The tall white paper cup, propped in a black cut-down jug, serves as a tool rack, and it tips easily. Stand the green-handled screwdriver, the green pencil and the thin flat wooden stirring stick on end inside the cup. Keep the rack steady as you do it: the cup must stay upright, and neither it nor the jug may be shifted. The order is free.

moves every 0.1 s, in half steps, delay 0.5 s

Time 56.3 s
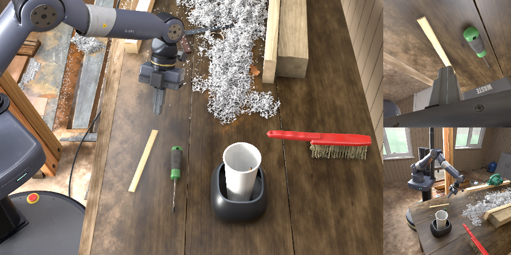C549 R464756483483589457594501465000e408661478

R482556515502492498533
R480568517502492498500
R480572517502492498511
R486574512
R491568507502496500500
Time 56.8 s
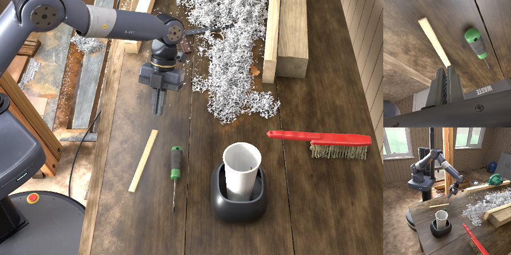C549 R463759484483589457594501466013e408662480

R496552503
R498538500
R498524500
R498512500
hold
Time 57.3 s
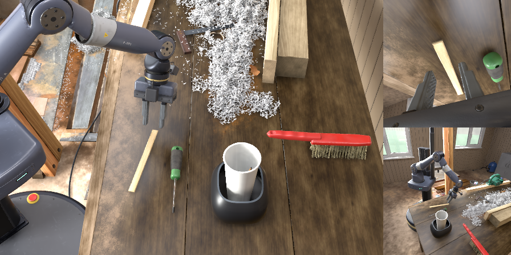C549 R459778488487589456596500472037e411670485

hold
R498502498500500500463
hold
hold
hold
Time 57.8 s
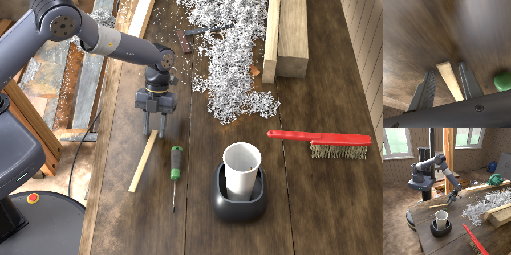C549 R459785488488589457596500473037e413674486

hold
hold
R498496498
R498488498
R499472496
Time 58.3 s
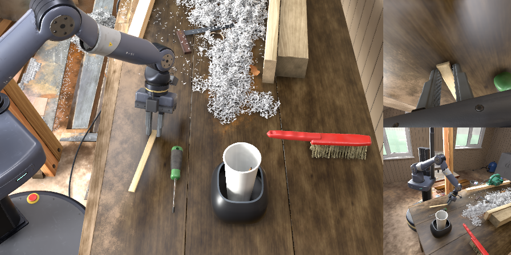C549 R459785489488589457596500473017e413674486

R503452493504502499500
R511434490510504496500
R516416483516506496500
R523408478519508495500
R527404476523510494500
R528406473527510492500
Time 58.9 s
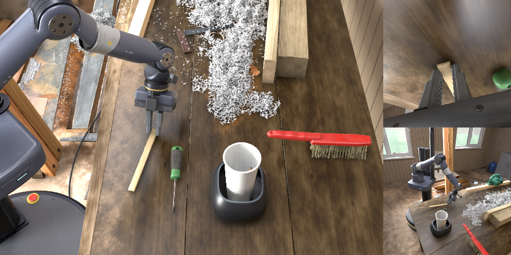C549 R459782488488589457596500473017e411670484

R530402471529510489500
R530402471527510490500
R532402473527512490500
R532402473527512490500
R530404471527510490500
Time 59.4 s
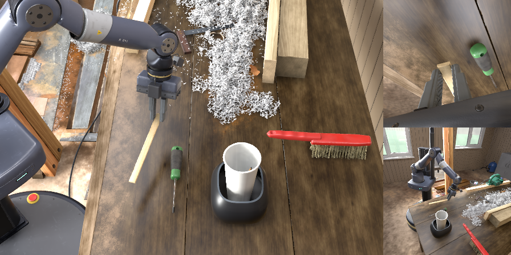C549 R465759483490596474594501466017e404654471

R530402471526510488500
R528406473524510488500
R528404473524512486500
R530402471526512486500
R530404471526510486500
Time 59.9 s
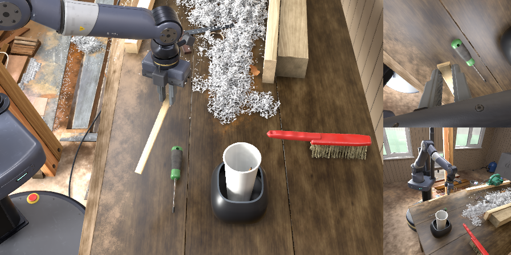C549 R474732476498600501590502457017e397644458

R534408470526510486500
R537422466526512484500
R546436458526514482500
R553452453527514482500
R560470446527512482500
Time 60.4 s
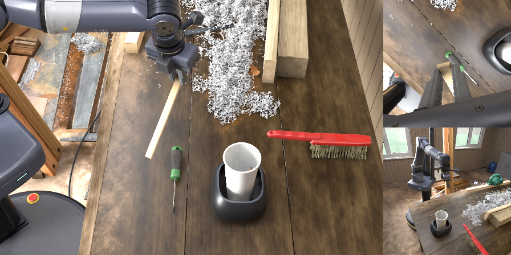C549 R482706468512596524586502449017e391639450

R566480441527512480500
R567484439529514477500
R566486441527516476500
R567488439527516476500
R562492444525512478500
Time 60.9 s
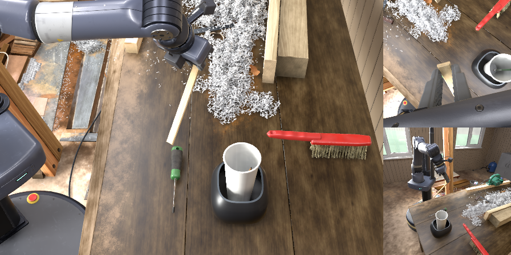C549 R495688458530585544580503440017e395642441

R555498449521512481500
R543502461516510483500
R527504476510506488500
R512504488505504493500
hold
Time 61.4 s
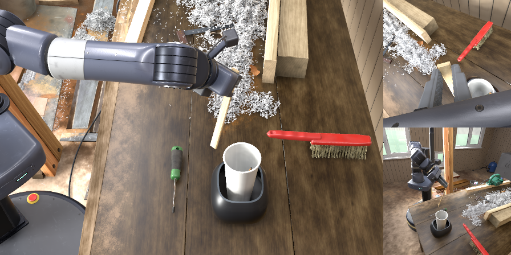C549 R516685440553561559572505431017e404652429

R498498500
R496498501
hold
R496504501502500500500
R498518500
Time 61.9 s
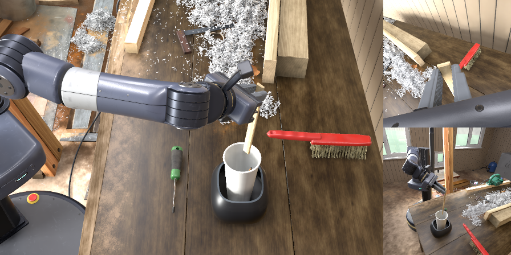C549 R523686434562550561568504427017e407656425

R502540500
R504566501
R502584502
R500592500
R498596500
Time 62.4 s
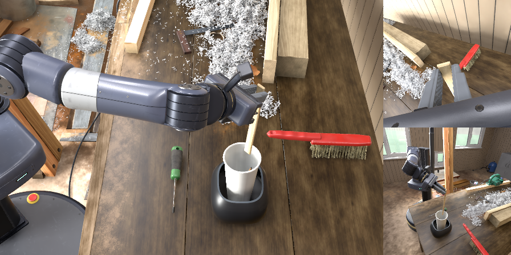C549 R523688434562550561568505427017e407657425

R496594501
R496594501
R498580500
R496568501
R496548501
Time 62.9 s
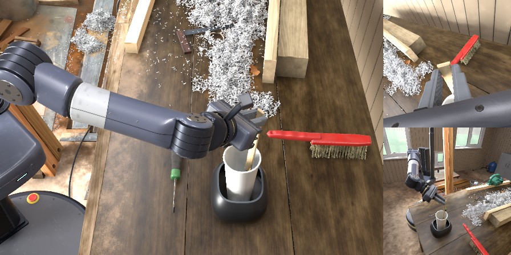C549 R525710434562549561568505427017e411661424

R496530501
R496516501
R498508500500500500513
hold
hold
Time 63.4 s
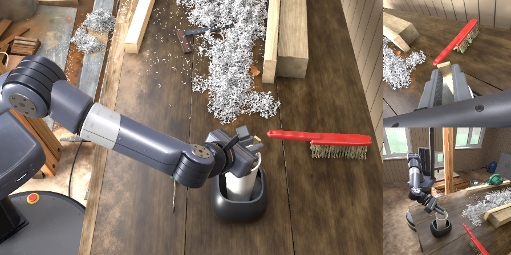C549 R525731434562549561568505427017e415668423

hold
hold
hold
hold
hold
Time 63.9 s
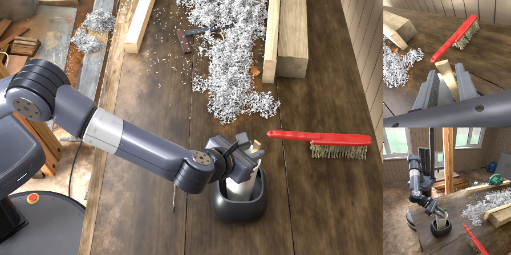C549 R525734434562550561568505427030e416670423

R494496501
hold
R496496501
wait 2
R491494495
R484490488
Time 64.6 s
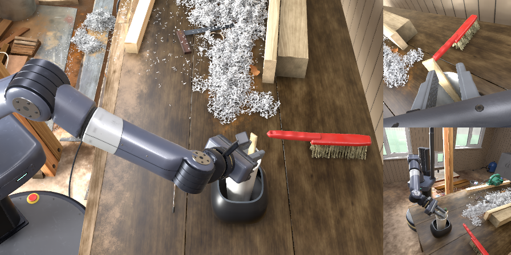C549 R524734434562550561568505427030e415669423

R472480476
R460472466
R449468461496496503500
R444476466495492505503
R444492478491488507500
R448510494487482510500
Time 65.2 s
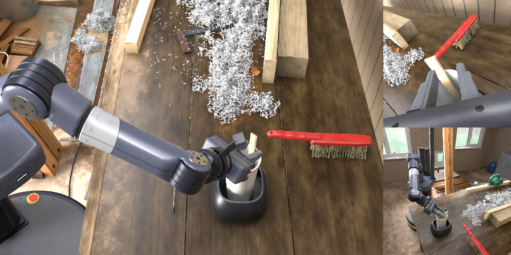C549 R522732432562550561568505427030e413667422

R451528510482478515500
R454540517478476516505
R453546523478474516500
R453546523478472514503
R455546523476472512500
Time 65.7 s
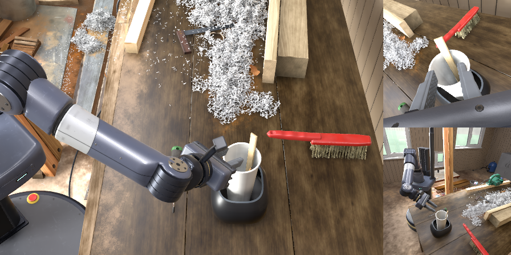C549 R508729425554557563574504433033e407659419

R455546521476474512503
R455546521475474510500
R453546523473474510503
R453546523473474508500
R455546521475474506500
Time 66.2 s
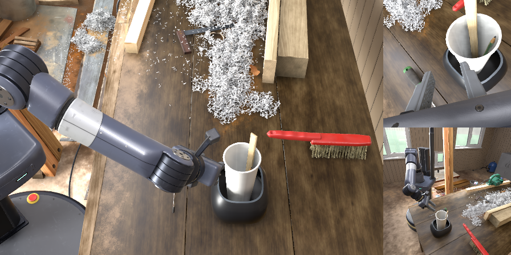C549 R496741430530575559588502452041e408659422

R455544521475474506500
R455544521474474504505
R460540518476478502500
R466534515480482501500
R476522512486486500500
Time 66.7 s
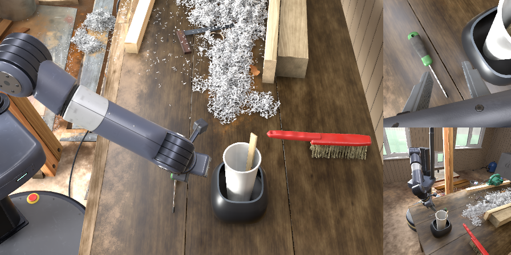C549 R485754436511589544597501474047e409657429

R483514507490490502500
hold
R496500501
R498498500
hold
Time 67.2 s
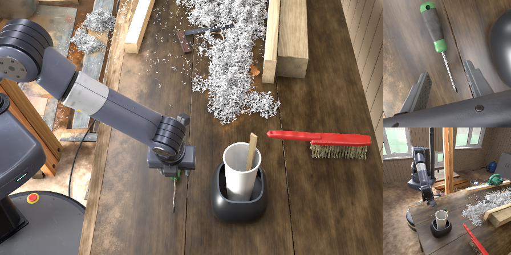C549 R475765441502596526600500493052e409656436

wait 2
R497508492500500500497
R498520484500500500486
R497538470
R498552458500500498475
R497558454
R495556456500500500480
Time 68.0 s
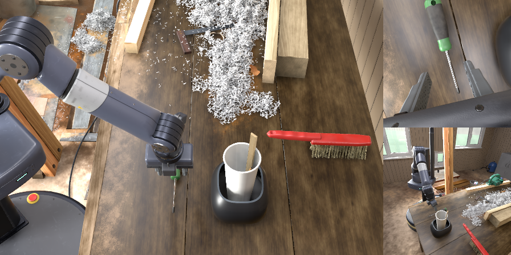C549 R474766441501597524600500495052e409656437

R495546470
R497534482
R499522492
R498510498
hold
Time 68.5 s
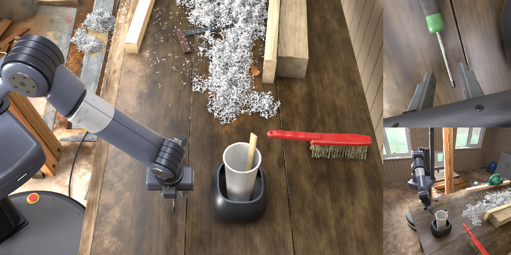C549 R474780430501597525600500495028e414664430

hold
hold
R498498500500500500474
hold
hold
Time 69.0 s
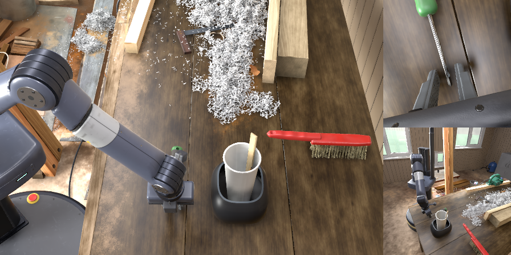C549 R474786428501597524600500495026e416668428

hold
hold
hold
R496494501
R496484501
R499466504
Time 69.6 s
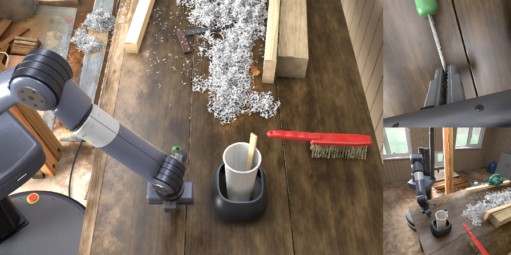C549 R474786428501597524600500495006e417668428

R499448506
R500434510498500498500
R500426514494500499500
R499428518488500502500
R499434520480500501500
R499440520472500502500
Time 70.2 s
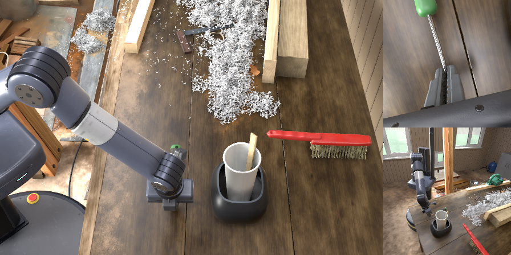C549 R474781429501597524600500495005e414664429

R499446522466500501500
R499452522464500502500
R499456520464500502500
R500456516464500502500
R502454512464500502500
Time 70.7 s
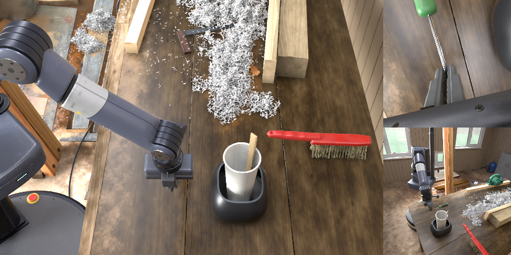C549 R474763433501599512600500495005e407653438

R505448509466498501500
R509436509468494501500
R517422505470490501500
R523408503472486500500
R527400502476486500500
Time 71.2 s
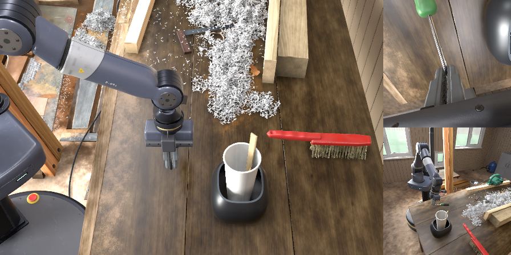C549 R475751438499598478600500495005e403649450

R529396502475484498500
R531392501475484498500
R529394502475484498500
R531398501475484496500
R533400501473484494500
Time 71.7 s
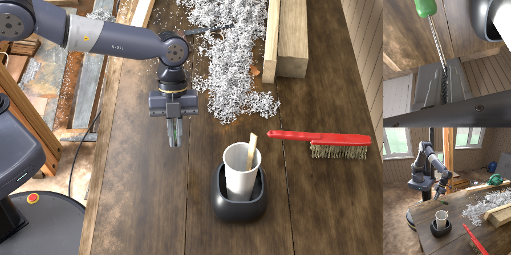C549 R480728440502586449600500504005e401647457

R538414500473484494500
R547430501472482492500
R553448502472480492500
R561462503472480490500
R561478503474482490500
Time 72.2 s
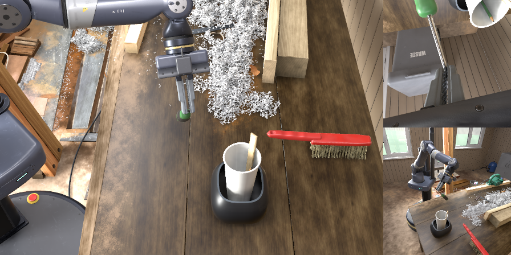C549 R488702440513573433598500518005e399646462

R555488504476484490500
R541496502482488491500
R526502500489490494500
R512504500493494497500
hold
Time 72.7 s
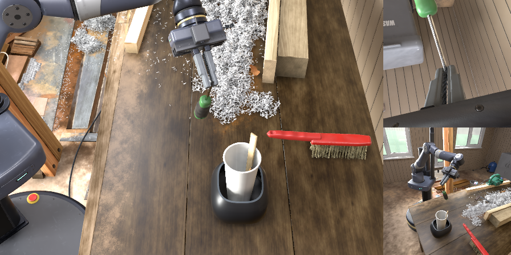C549 R503687441530553420594499535005e405652466

hold
hold
hold
hold
R498498498
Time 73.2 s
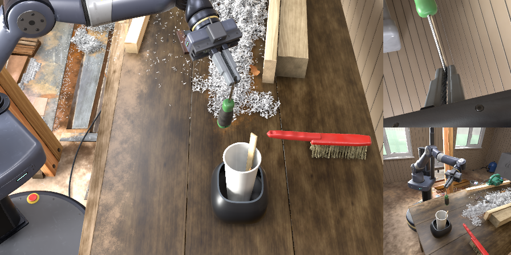C549 R511687441540541418590499543005e407655467

R497498496
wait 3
R501500494496500499500
R506504485491500495500
R512512474485500492500
R517520465478500489500
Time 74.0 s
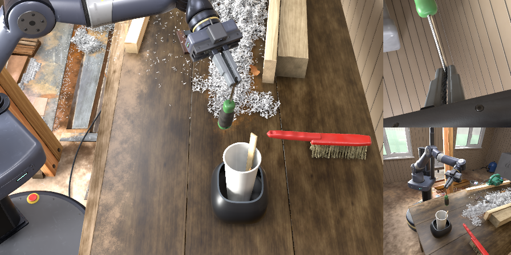C549 R511687441539541418590499543005e407655467

R515540467480500491500
R509558478487500494500
R502574488491500497500
R499586496
R496588501
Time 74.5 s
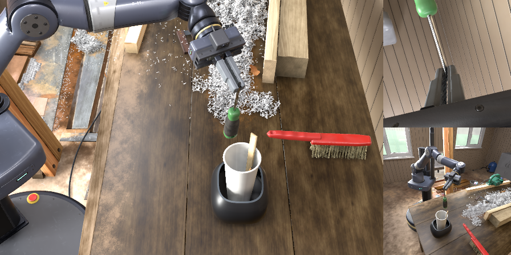C549 R515691435541527413590499543005e410658466

R496592501
R496590501
R498586500
R498578500
R498566498
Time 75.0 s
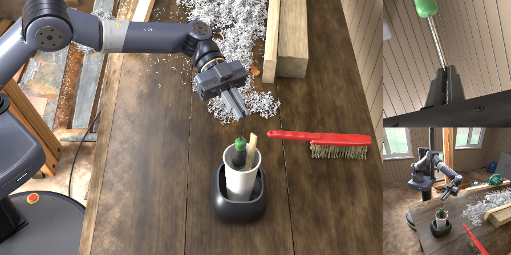C549 R516711433542522412590500543005e415666466

R496546499
R496530501
R498518500
R498510500
hold
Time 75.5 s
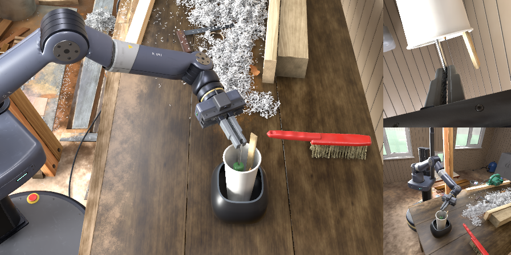C549 R516733433542522412590500543005e421677467

hold
hold
hold
R498498498500500498515
hold
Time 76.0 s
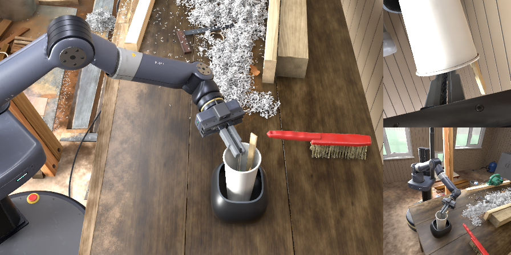C549 R516738433542522412590500543005e423680468

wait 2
R496498501
R495494507
R492490513
R486484526
R480478538
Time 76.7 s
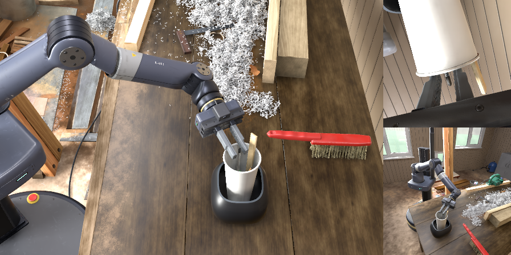C549 R516738433542521412590499543020e423680468

R472466553
R467456564500500500517
R464454570
R464454570500500500534
R467458564
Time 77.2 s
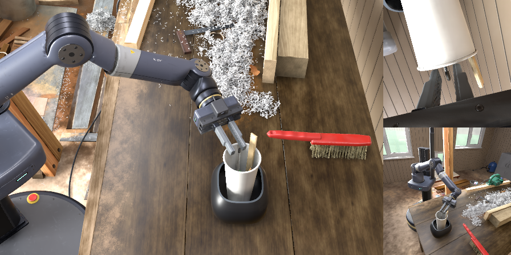C549 R514736437542521412590499543020e421677471

R474466553
R481476537
R487486522
hold
R496496503
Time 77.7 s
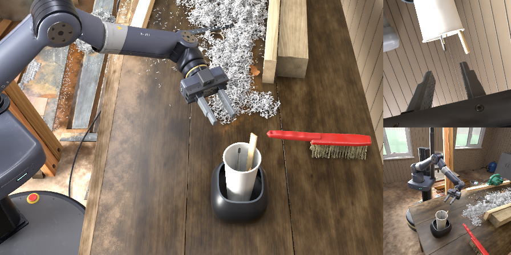C549 R505725455542521412590499543049e413669479

hold
hold
hold
hold
R500498498
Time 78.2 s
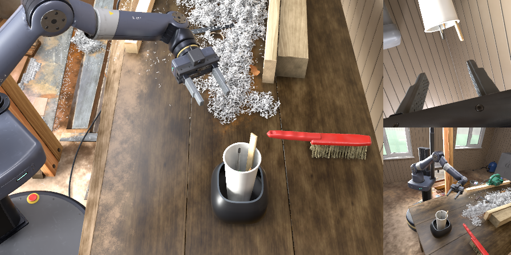C549 R502721463542522412590499543060e411667482

hold
hold
hold
hold
hold
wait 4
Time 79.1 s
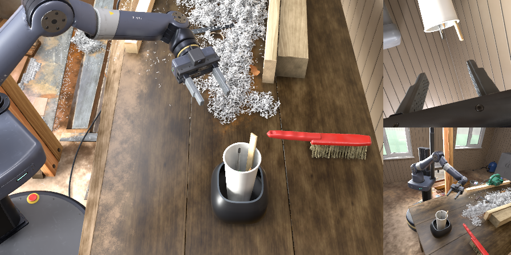C549 R502721462542521412590499543060e411667482

hold
hold
hold
hold
hold
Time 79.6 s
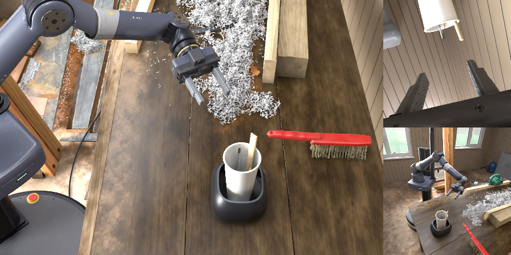C549 R502721462542521412590499543060e411667482

done
